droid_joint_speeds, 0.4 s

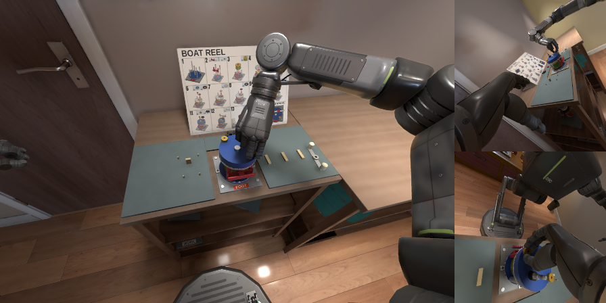R joints 116 42 -99 94 137 -95 -98, 422 -166 132, 5 1 -100, -87 50 -4, 11, tips 14 35 124, 24 61 125, 6 59 125, -10 40 61, -21 40 55. L joints 89 100 -72 109 154 -62 -68, 389 345 186, 21 -45 -86, -37 78 -50, 96, tips 15 12 123, 21 -106 124, 4 -106 125, -13 -107 122, -28 -104 102. Torso joints 182. Base. Head -13 40. Camera 156 -18 461, 63 -17 -76, -22 -97 4

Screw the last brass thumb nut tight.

[0.22, 0.60, -0.20, 0.63, -0.29, 1.13, 1.63, 1.00, 0.003, 0.000, 0.002, -0.002, -0.002, -0.001, 0.001, 0.000, 0.001, 0.000, 0.002, -0.006, -0.001, 0.003, -0.005, -0.01, 0.00, -0.01, -0.01, 0.00, 0.00, -0.01, 0.00, 0.000, 0.000, 0.000, 0.000, 0.000, 0.000, 0.000, 0.000, 0.000, 0.000, 0.000, 0.000, 0.000, 0.000, 0.000, 0.003, 0.000, 0.000, 0.000, 0.00, 0.00]
